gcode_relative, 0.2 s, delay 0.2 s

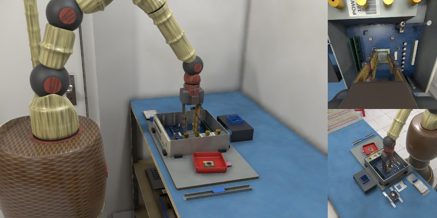R 566 121 46, 0 0 -100, -100 -5 0, 34. Camera 184 -1145 686, 19 90 -39, 98 -20 1

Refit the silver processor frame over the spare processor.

G91 G1 X-1.4 Y6.4 Z31.7 A-0.2 B-0.3 C0.0 S16.8
